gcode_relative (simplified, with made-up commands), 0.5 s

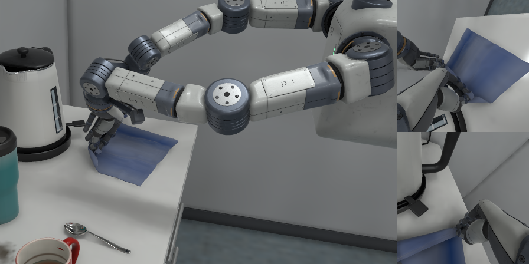R 590 -38 38, -1 6 -100, 66 -75 -6, 0, tips 15 36 125, 21 49 125, 4 48 125, -13 47 121, -28 49 109. L 592 127 39, 38 7 -92, 30 93 20, 0, tips 15 -41 123, 21 -56 125, 4 -56 125, -12 -51 122, -28 -54 109. Camera 310 1036 628, 5 -87 -49, -99 -12 11

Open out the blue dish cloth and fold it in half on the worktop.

T1 G91 G1 X-28.4 Y10.0 Z27.5 A0.6 B-0.1 C-4.1 S0.2
T2 G91 G1 X-14.3 Y7.6 Z27.9 A0.3 B2.5 C-5.4 S0.2
